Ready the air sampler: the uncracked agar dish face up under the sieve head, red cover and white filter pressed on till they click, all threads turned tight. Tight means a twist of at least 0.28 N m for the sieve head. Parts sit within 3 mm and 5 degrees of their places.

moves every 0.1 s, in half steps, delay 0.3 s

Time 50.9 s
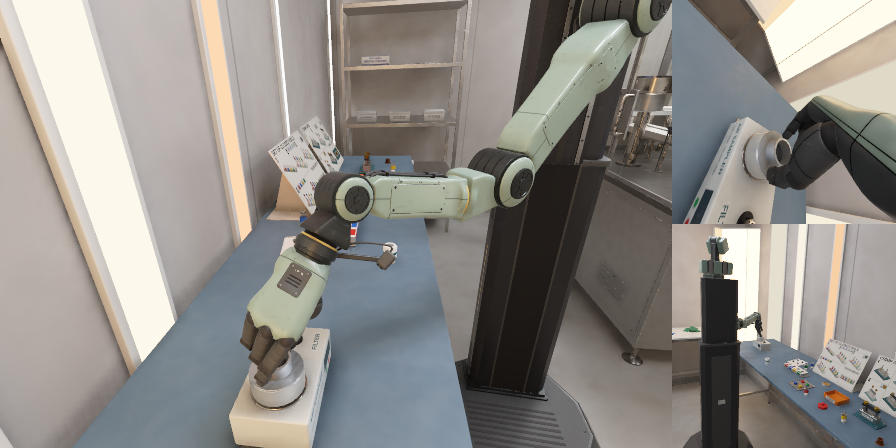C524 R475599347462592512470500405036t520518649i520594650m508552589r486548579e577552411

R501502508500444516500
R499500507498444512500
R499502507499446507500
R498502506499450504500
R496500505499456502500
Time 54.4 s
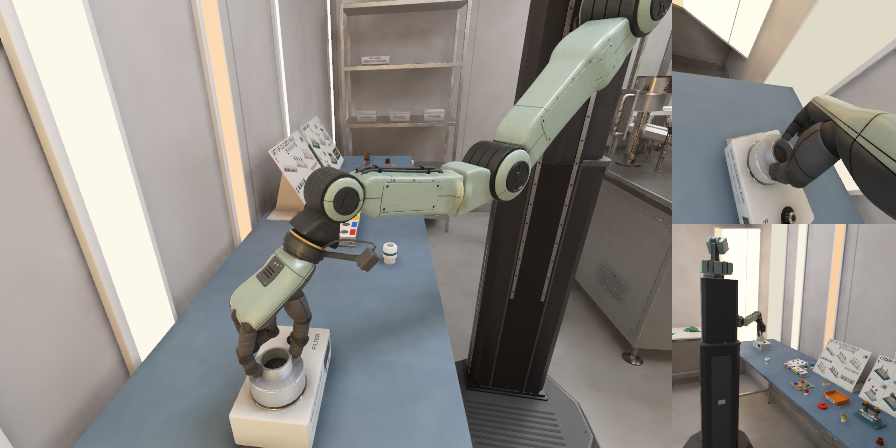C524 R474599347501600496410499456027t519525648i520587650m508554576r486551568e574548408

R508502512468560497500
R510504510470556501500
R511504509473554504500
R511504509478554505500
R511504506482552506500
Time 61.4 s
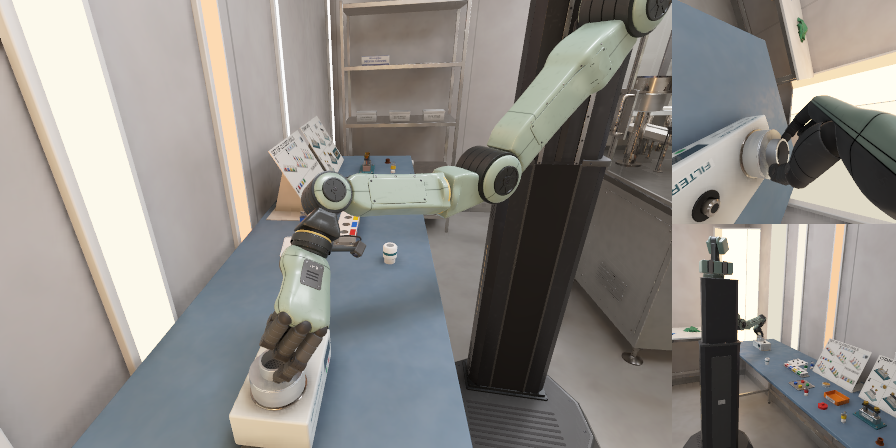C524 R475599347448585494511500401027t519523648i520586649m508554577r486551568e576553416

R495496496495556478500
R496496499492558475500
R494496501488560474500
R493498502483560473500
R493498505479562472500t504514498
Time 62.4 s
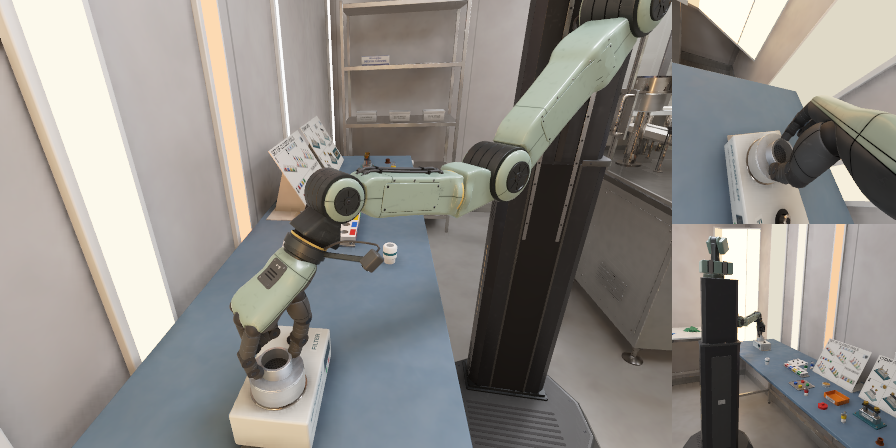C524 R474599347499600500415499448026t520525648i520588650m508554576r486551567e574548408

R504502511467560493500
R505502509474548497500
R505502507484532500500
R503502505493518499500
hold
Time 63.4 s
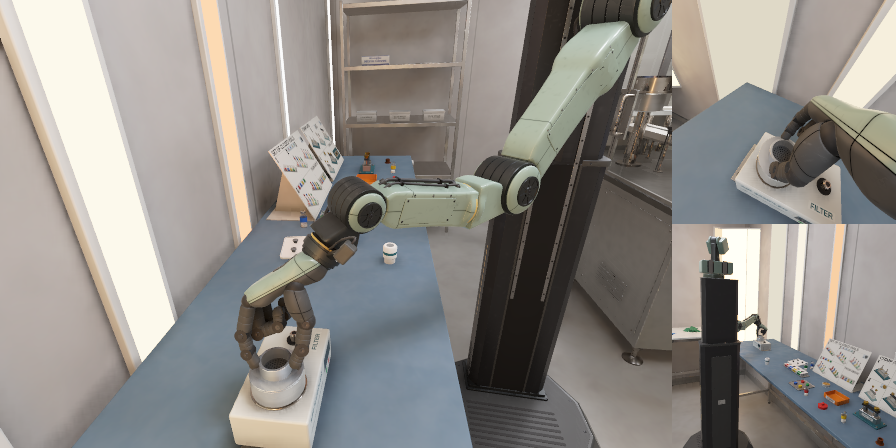C524 R474599347496594465400500509025t520527648i521588650m508554576r486551567e582556411

R510502510487538503500i503470491r500500499
R510502510486540504500m500500499
R510504510488542505500t507525493i503469491
R512504510491544505500
R512502510493540505500
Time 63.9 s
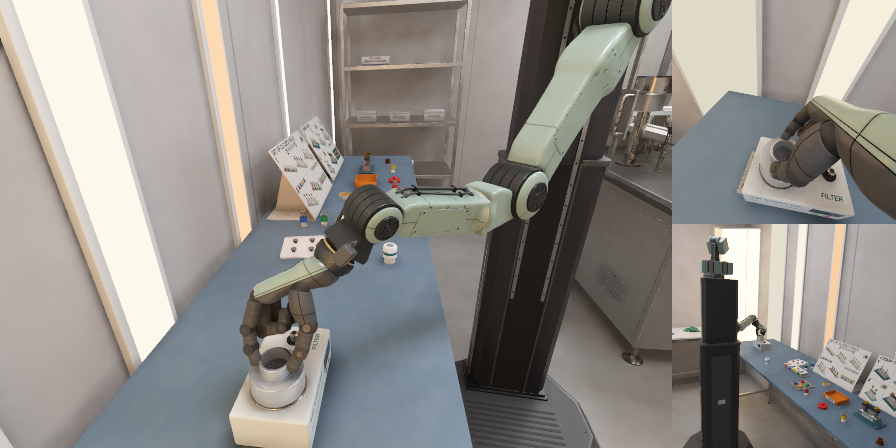C524 R474599347483588456407500536024t518528648i521588650m508554576r486551567e586559411

R511502509495536503500
R511502509496530502500
R509502508499522502500t510525494
R506502502500514500500
R505500504
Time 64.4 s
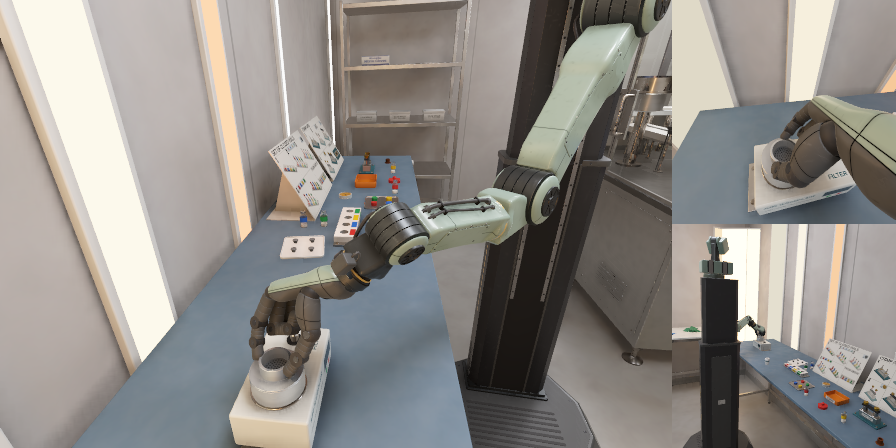C524 R475599348465583457422500563025t518527648i522589650m508554575r486551567e590560407

hold
hold
R502498501500500500500
Rt510526493
hold
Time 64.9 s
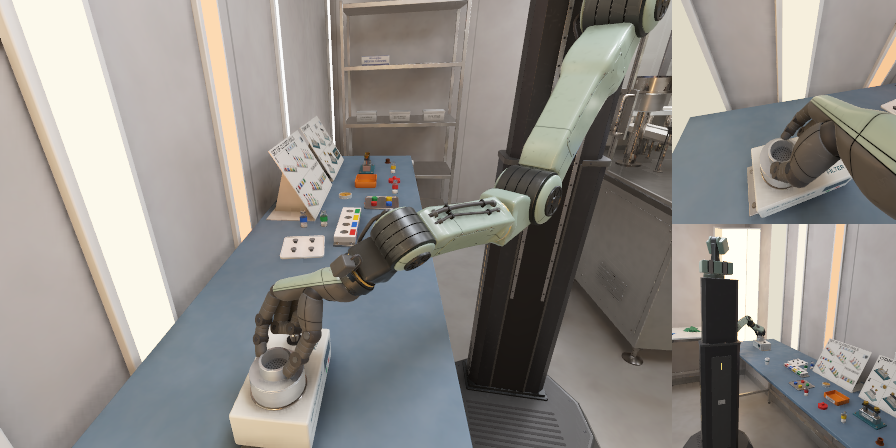C524 R475599348463583458425500566025t518527648i522589650m508554575r486551567e590559406

R503498500
R503498500501502498500t507516497i501481496
R503500503503496497500t501503500i500497500
R503502503504490498500t500499500i500501500
R503502503504488498500
R502502501503488497500t500499500
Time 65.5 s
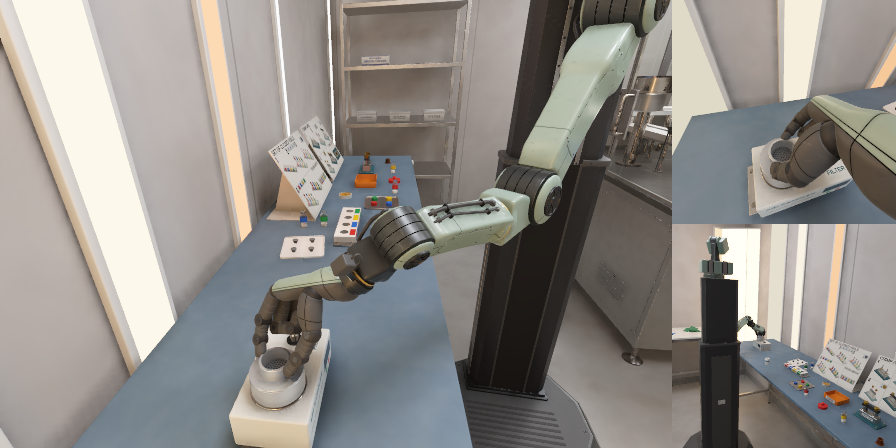C524 R475599348465583458423500564026t518526648i521589650m508554575r486551567e590559407

R500500500503490497500i500499500
R499500502503492497500t499496500i500502500
Rt500492500i499506499m500499506r500498505
Rt501492500i499507499m500499507r500497507
Ri499503500m500500507r500497508
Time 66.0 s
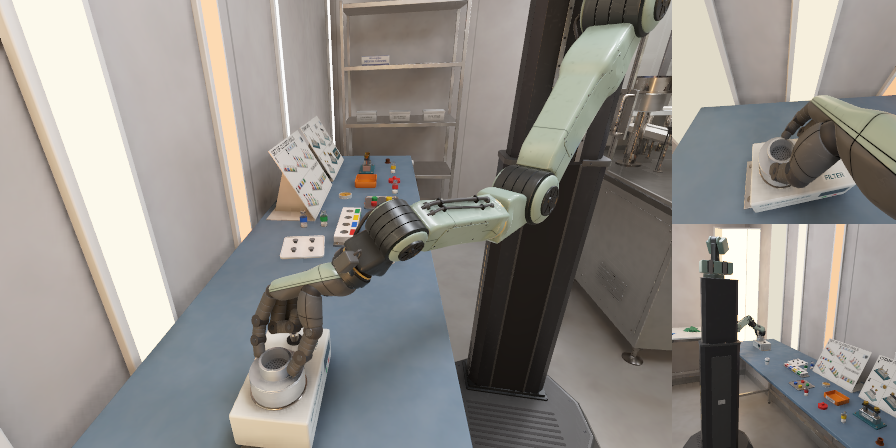C524 R475599348471585457417500555030t518524648i521592651m508554575r486551567e589560409

Ri499499500m500500507r500499507
Rm500500506r500500505
Rm500499505r500500504
Ri500499500
Rm500500502
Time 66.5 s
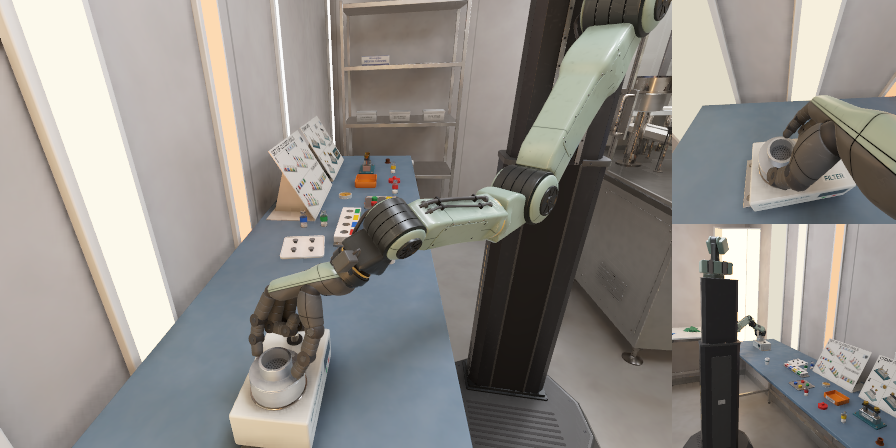C524 R475599348471585457417500555039t519517648i520596650m508553586r486548577e589560409

hold
R500500503
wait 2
R503484503
R508464512t500499500i500501500
R515464535499504502500t500497500i500504500
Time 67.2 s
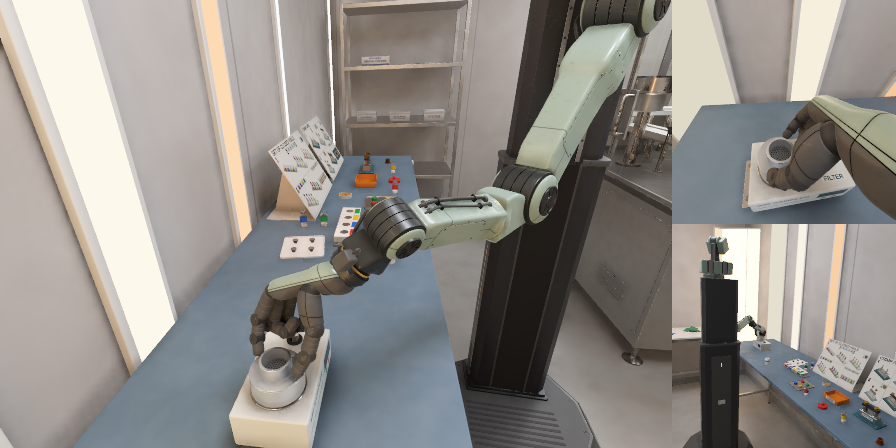C524 R475599349471585457417500555039t519516648i520596650m508553590r486548580e589560409

R524478559497510503500
R528500573497512503500
R529520575496512502500
R523526566496512502500
R518520551499510502500
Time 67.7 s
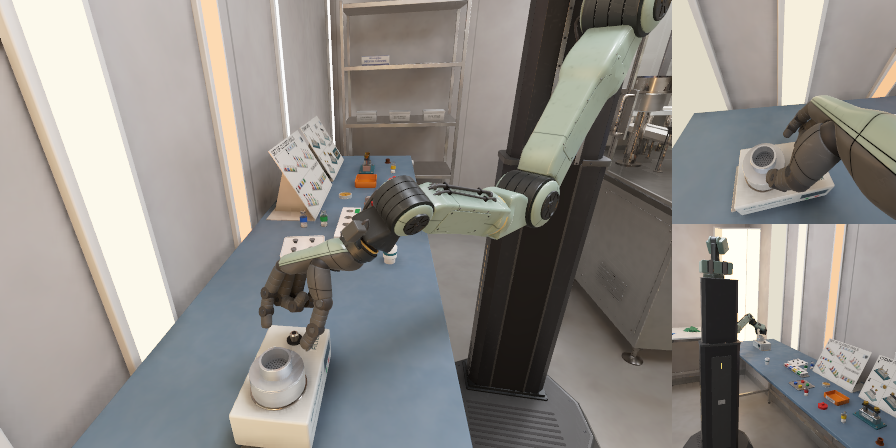C524 R479593360467584457420499560043t519514648i520599650m508553590r486548580e595566415

R510512529
R504506508500502500500
R500500500
hold
hold
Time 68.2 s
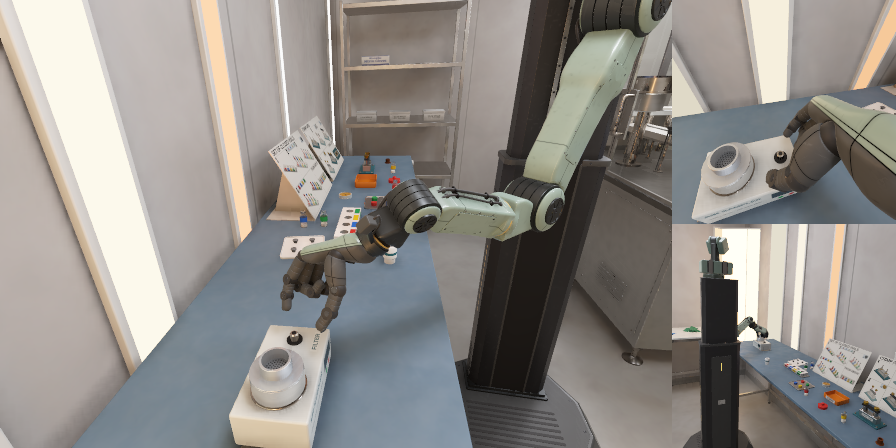C524 R483597372463583458424500566043t519514648i520599650m508553590r486548580e602571422

B500500498
B499500493
B498500488
B498500483
B498500478
R499500502 B497500473
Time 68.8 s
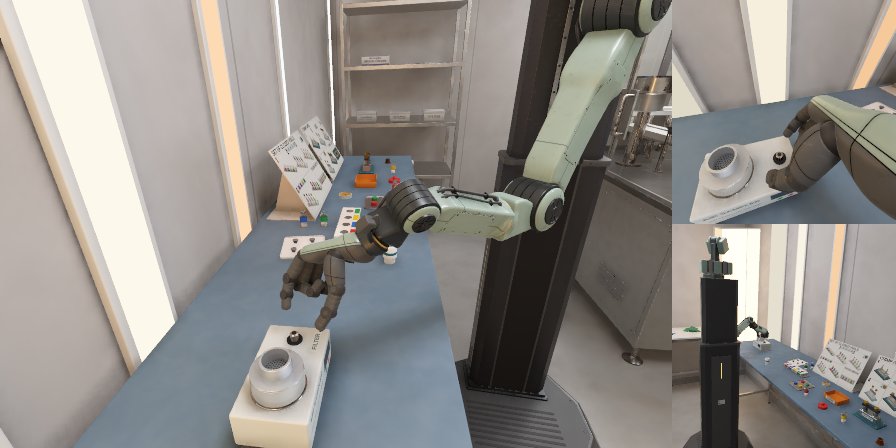C524 R482597374463583459425500567043t519514648i520599650m508553590r486548580e601571423

B496500469
B496500464
R501498503 B495500460
B494500456
B494500452
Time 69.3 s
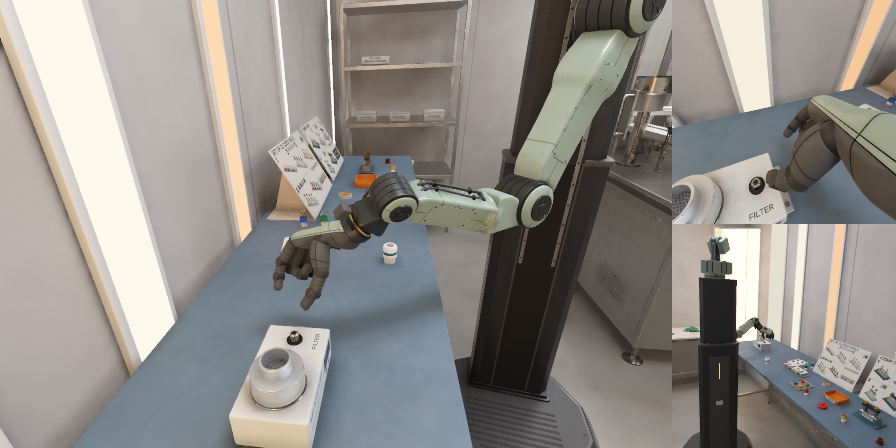C524 R474598393459583463432500574043t519514648i520599650m508553590r486548580e597571430

B494500448
B494500445
R500500500 B493500442
B493500439
B492501436
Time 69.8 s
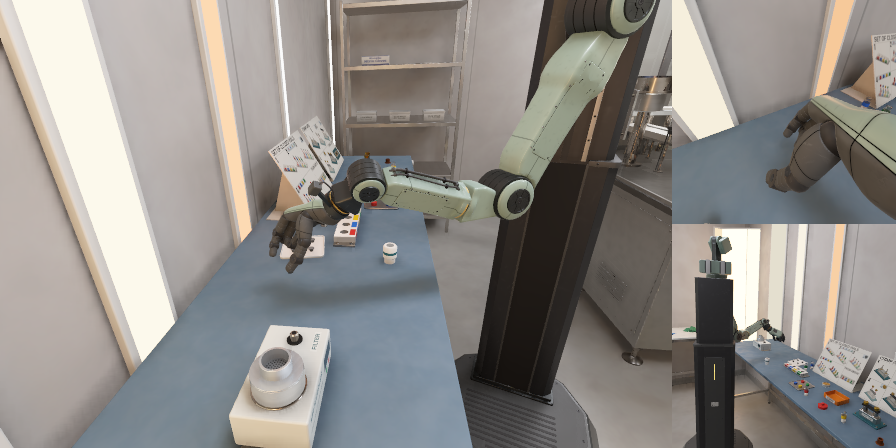C524 R465597428453583471447500585043t519514648i520599650m508553590r486548580e593571442

B492501435
B492501434
B492501433
R500500500 B492501432
B492501432
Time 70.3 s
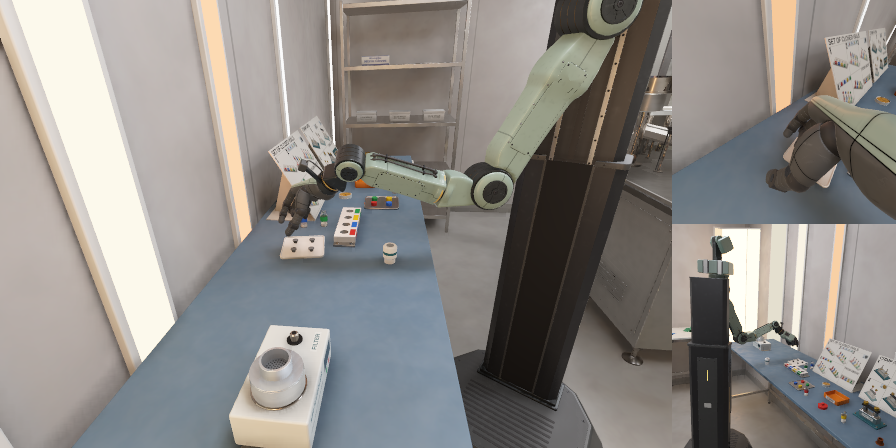C524 R463597477447583483469500595043t519514648i520599650m508553590r486548580e590571460

B492501432
B492501432
B492501433
B492501433
B492501435
